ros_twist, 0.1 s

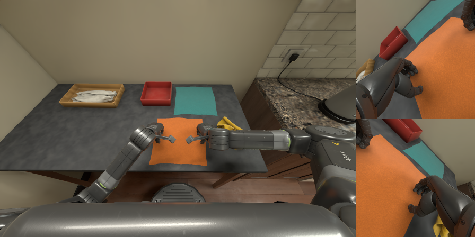R 373 -120 18, 2 0 -100, 99 10 2, 40, tips 15 20 124, 21 74 125, 4 74 125, -13 75 122, -28 76 109. L 378 99 17, 3 0 -100, -99 11 -3, 39, tips 15 -20 124, 21 -74 125, 4 -74 125, -12 -75 122, -28 -76 109. Base. Head 0 53. Camera 67 -1 593, 60 0 -80, 0 -100 0

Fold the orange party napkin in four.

right_twist: {linear: {x: 0.001, y: 0.005, z: -0.015}, angular: {x: 0.00, y: 0.00, z: 0.00}}
right_gripper: {position: 0.039}
right_thumb: {thumb_x: 0.000, thumb_y: 0.000, thumb_z: 0.000}
right_index: {index_x: 0.000, index_y: 0.000, index_z: 0.000}
right_middle: {middle_x: 0.000, middle_y: 0.000, middle_z: 0.000}
right_ring: {ring_x: 0.000, ring_y: 0.000, ring_z: 0.000}
right_little: {little_x: 0.000, little_y: 0.000, little_z: 0.000}
left_twist: {linear: {x: -0.004, y: 0.001, z: -0.010}, angular: {x: 0.00, y: 0.00, z: 0.00}}
left_gripper: {position: 0.039}
left_thumb: {thumb_x: 0.000, thumb_y: 0.000, thumb_z: 0.000}
left_index: {index_x: 0.000, index_y: 0.000, index_z: 0.000}
left_middle: {middle_x: 0.000, middle_y: 0.000, middle_z: 0.000}
left_ring: {ring_x: 0.000, ring_y: 0.000, ring_z: 0.000}
left_little: {little_x: 0.000, little_y: 0.000, little_z: 0.000}
cmd_vel: {linear: {x: 0.000, y: 0.000}, angular: {z: 0.00}}
head: {pan: 0.00, tilt: 0.00}
